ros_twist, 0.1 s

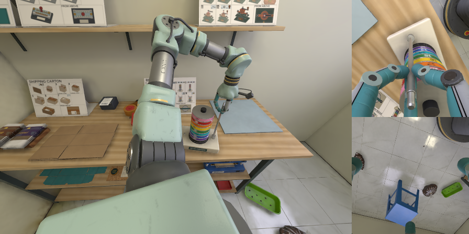R 281 -517 321, 1 0 -100, 42 91 0, 140, tips 0 -79 146, 67 39 146, -68 39 147. L 410 477 274, 0 0 -100, -35 -94 0, 3, tips 0 11 146, 7 -6 146, -8 -4 146. Base. Head 74 41. Camera 47 82 646, 21 72 -66, 96 -28 0

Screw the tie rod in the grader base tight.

right_twist: {linear: {x: 0.000, y: 0.000, z: 0.000}, angular: {x: 0.00, y: 0.00, z: 0.00}}
right_gripper: {position: 0.140}
right_thumb: {thumb_x: 0.000, thumb_y: 0.000, thumb_z: 0.000}
right_index: {index_x: 0.000, index_y: 0.000, index_z: 0.000}
right_middle: {middle_x: 0.000, middle_y: 0.000, middle_z: 0.000}
left_twist: {linear: {x: 0.001, y: -0.009, z: -0.001}, angular: {x: 0.01, y: -0.01, z: -2.17}}
left_gripper: {position: 0.011}
left_thumb: {thumb_x: 0.000, thumb_y: 0.000, thumb_z: 0.000}
left_index: {index_x: 0.000, index_y: 0.000, index_z: 0.000}
left_middle: {middle_x: 0.000, middle_y: 0.000, middle_z: 0.000}
cmd_vel: {linear: {x: 0.000, y: 0.000}, angular: {z: 0.00}}
head: {pan: 0.00, tilt: 0.00}
